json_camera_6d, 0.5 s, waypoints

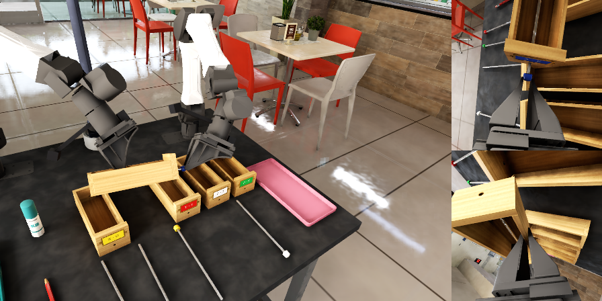R -250 49 701, 55 80 24, -42 2 91, 6. L -95 37 739, -35 92 -16, -41 0 91, 12. Camera 1402, 9 -82 -56
{"right": {"position": [-0.250, 0.049, 0.701], "rotation": [-0.724, 0.595, -0.350, -0.423, 0.018, 0.906], "gripper": 0.006}, "left": {"position": [-0.095, 0.037, 0.739], "rotation": [-0.842, -0.386, -0.377, -0.410, 0.002, 0.912], "gripper": 0.012}}

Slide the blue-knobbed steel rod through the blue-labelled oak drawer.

{"right": {"position": [-0.245, 0.047, 0.704], "rotation": [-0.709, 0.617, -0.341, -0.423, 0.015, 0.906], "gripper": 0.000}, "left": {"position": [-0.090, 0.032, 0.742], "rotation": [-0.823, -0.421, -0.381, -0.424, 0.007, 0.906], "gripper": 0.008}}
